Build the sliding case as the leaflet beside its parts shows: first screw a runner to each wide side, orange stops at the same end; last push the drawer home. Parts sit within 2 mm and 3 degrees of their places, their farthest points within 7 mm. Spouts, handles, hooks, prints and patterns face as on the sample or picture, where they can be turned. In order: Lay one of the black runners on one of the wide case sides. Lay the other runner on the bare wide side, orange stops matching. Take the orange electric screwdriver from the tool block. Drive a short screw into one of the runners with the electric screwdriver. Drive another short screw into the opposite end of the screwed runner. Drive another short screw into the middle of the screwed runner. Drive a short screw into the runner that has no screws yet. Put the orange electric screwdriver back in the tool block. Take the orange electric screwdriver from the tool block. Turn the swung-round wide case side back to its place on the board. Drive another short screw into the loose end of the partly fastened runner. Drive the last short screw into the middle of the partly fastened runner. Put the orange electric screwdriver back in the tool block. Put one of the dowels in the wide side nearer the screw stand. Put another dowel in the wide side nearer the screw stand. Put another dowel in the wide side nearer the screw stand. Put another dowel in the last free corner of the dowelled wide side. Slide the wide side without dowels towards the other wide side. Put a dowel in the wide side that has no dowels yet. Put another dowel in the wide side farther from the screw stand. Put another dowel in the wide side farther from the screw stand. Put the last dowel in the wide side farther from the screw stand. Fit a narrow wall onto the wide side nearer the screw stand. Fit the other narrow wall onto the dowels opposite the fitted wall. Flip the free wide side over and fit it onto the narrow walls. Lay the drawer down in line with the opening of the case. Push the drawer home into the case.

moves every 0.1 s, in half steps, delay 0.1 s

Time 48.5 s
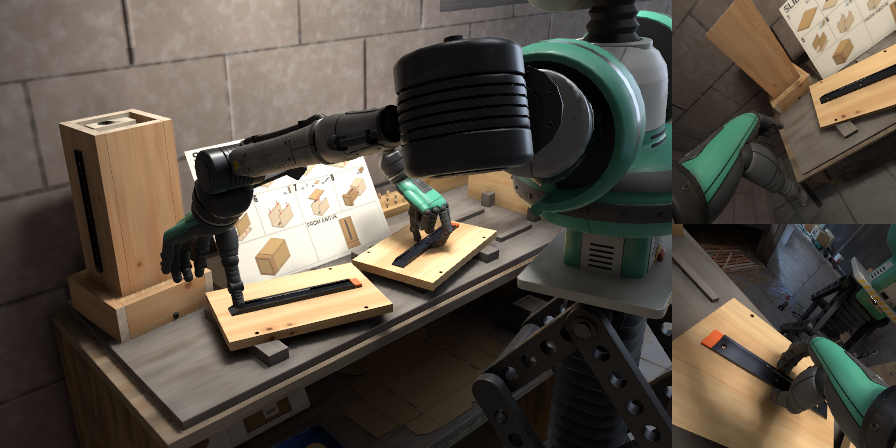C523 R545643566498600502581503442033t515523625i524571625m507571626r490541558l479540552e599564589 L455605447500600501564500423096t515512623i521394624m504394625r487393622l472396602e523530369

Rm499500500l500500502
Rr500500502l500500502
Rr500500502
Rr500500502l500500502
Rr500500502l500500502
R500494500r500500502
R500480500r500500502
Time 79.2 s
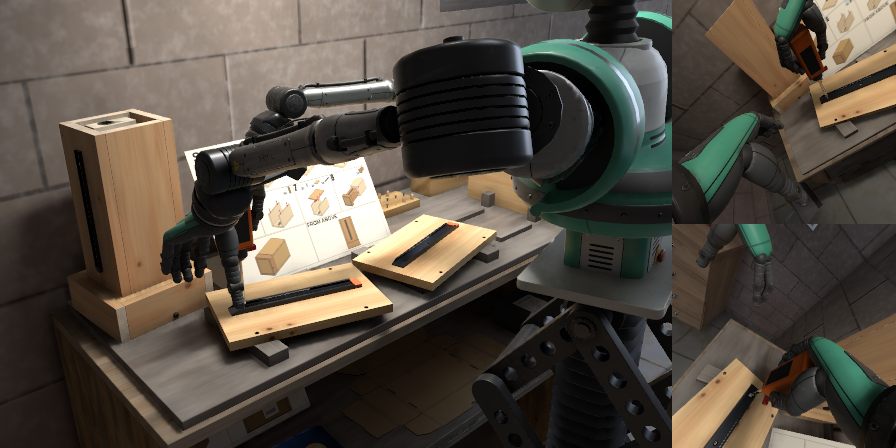C523 R456606499496600499419496442037t515519624i521571625m505571625r487571621l472589609e554559548 L455605447500600501564500423096t515512623i521394624m504394625r487393622l472396602e523530369

R501496498500504500500e502486504
R500498500500512500500e502488507
R500498500500508500500
R500498500500504500500
hold
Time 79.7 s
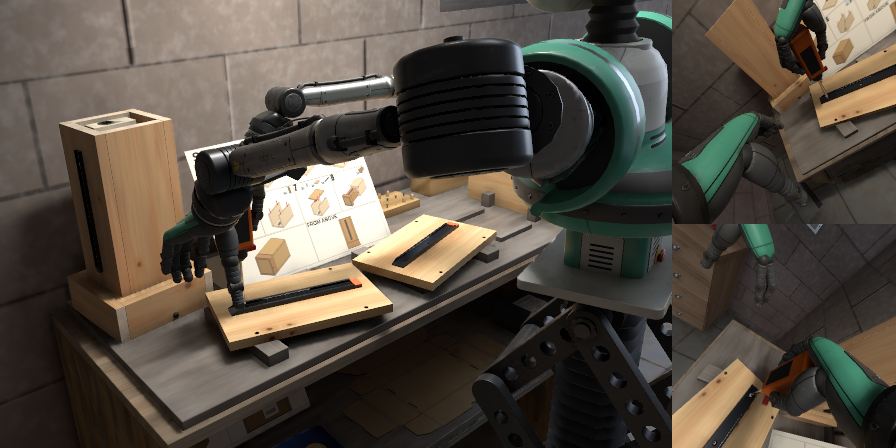C523 R456606499496600499418496443037t515519624i521571625m505571625r487571621l472589609e554556548 L455605447500600501564500423096t515512623i521394624m504394625r487393622l472396602e523530369

hold
hold
R502500501500506500500
R502502501499512502500
R500502500500522503500
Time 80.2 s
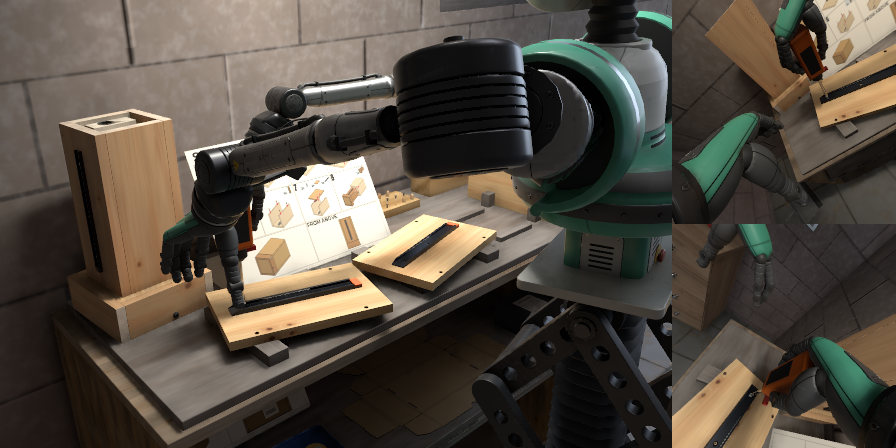C523 R456606499496600499416496445037t515519624i521571625m505571625r487571621l472589609e554556548 L455605447500600501564500423096t515512623i521394624m504394625r487393622l472396602e523530369

R498500499502528501500
R498500499500534500500
R498498499500536500500e498496499
R497498500500536500500
R498500499500534500500e496504492
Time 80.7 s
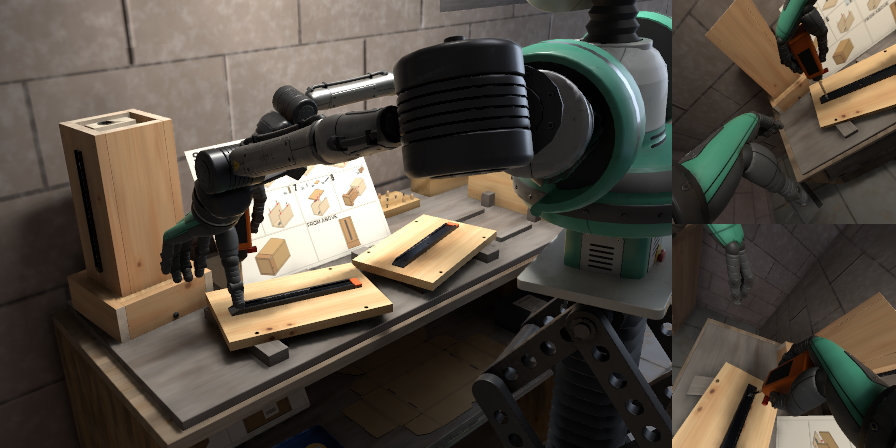C523 R455606499495600500405495470037t515519624i521571625m505571625r487571621l472589609e554553550 L455605447500600501564500423096t515512623i521394624m504394625r487393622l472396602e523530369

R500498500500530500500
R500498500500522500500e498508493
R500498503500512500500
hold
R503500502
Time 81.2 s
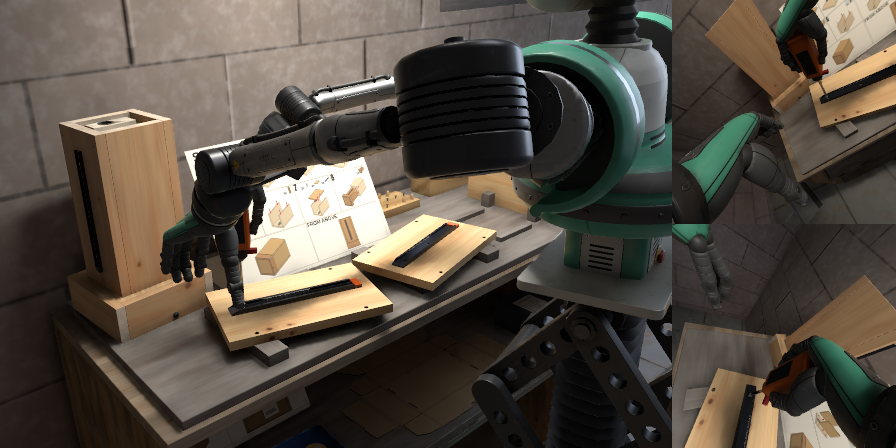C523 R455606500494600500401495490037t515519624i521571625m505571625r487571621l472589609e554555548 L455605447500600501564500423096t515512623i521394624m504394625r487393622l472396602e523530369

hold
hold
hold
R500504500t502529492i500485496m500492498r501496499l500501500
R500510500t503539486i500480494m500489497r501495499l500499500
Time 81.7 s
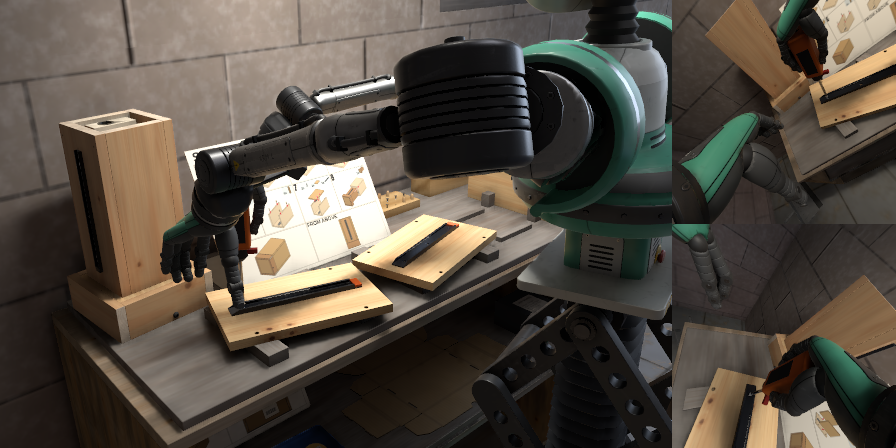C523 R455606500494600500401494489037t515519624i521571625m505572625r487571621l472589609e554555549 L455605447500600501564500423096t515512623i521394624m504394625r487393622l472396602e523530369

R500516500t504540486i499479494
R502522501i499479494m500488497
R502526501r500494499l500499500
R500530503t504540485
R499532502
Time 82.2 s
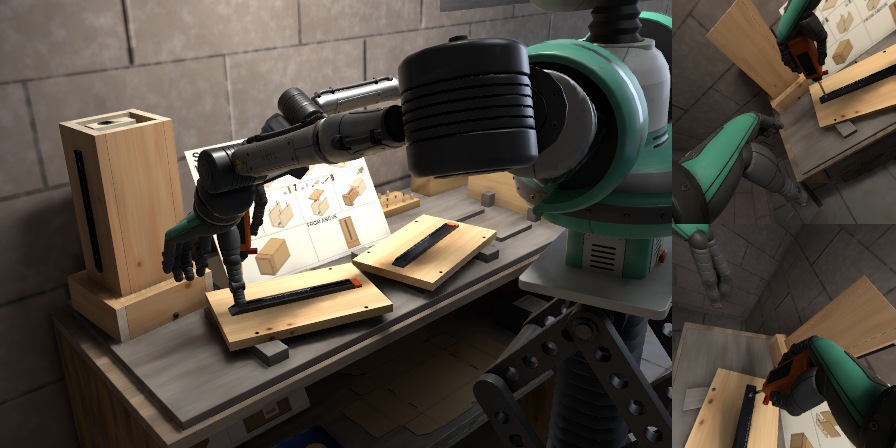C523 R456607499493600501401493489036t515520624i522571625m504571625r487571621l473587610e554555548 L455604447500600501564500423096t515512623i521394624m504394625r487393622l472396602e523530369

hold
hold
R499530504r501495499l500499500
R499530504
R499530504
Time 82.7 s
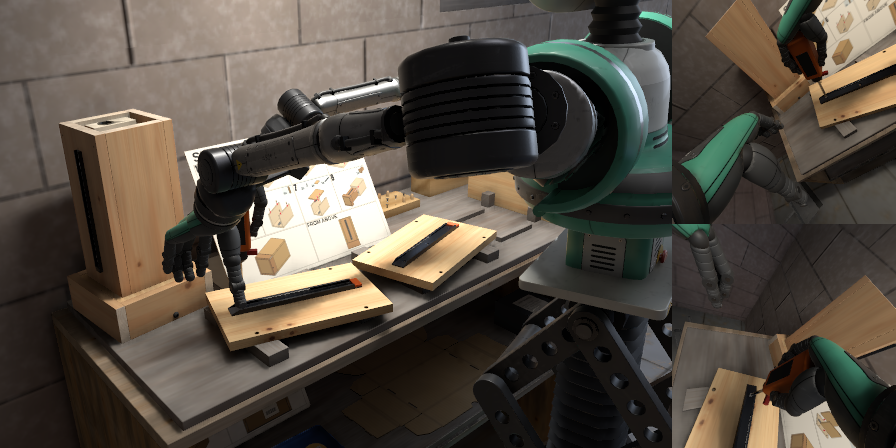C523 R456607499493600501401493489036t515520624i522571625m504571625r488572621l472586610e554556548 L455604447500600501564500423096t515512623i521394624m504394625r487393622l472396602e523530369

R499530504
R499530504
R499530504
R499530504498502496500
R499530504
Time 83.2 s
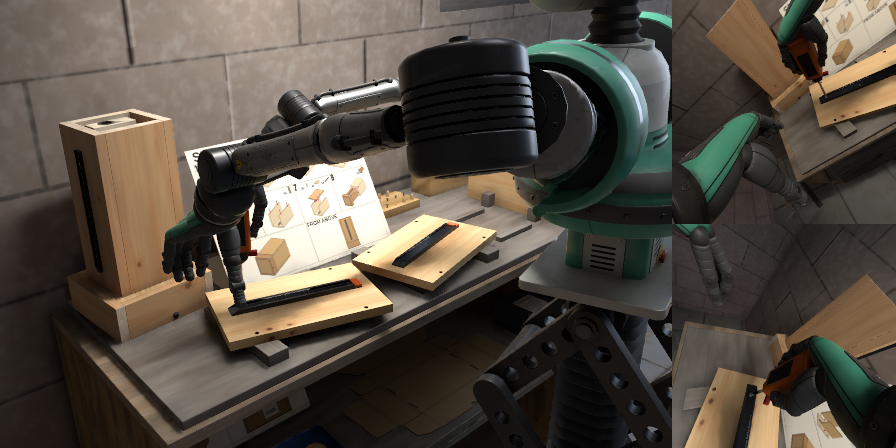C523 R456608499493600501401494489036t514520624i522571625m504571625r488572621l472585610e554556548 L455604447500600501564500423096t515512623i521394624m504394625r487393622l472396602e523530369

R499530504
hold
R499530504
R499530504
R500530503497502498500
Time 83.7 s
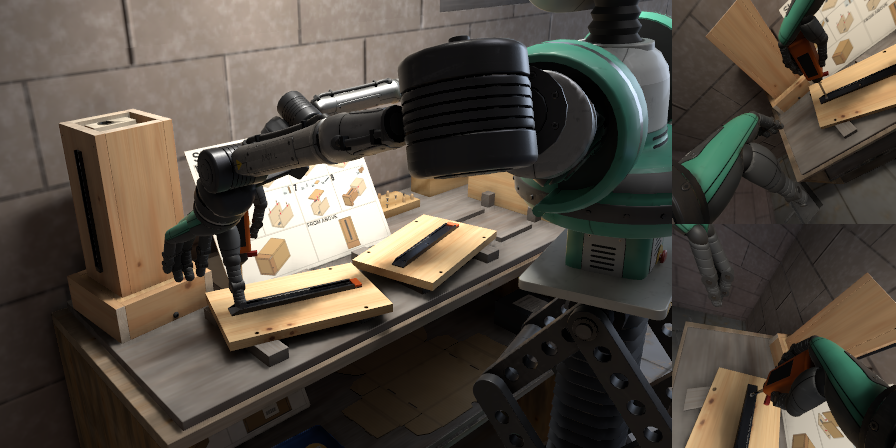C523 R455608499494600500401494489036t514521624i522571625m505572625r488572621l472585610e554556548 L455604447500600501564500423096t515512623i521394624m504394625r487393622l472396602e523530369

R500530503
R499530504
R498530503r500495499l500499500
hold
R500530503
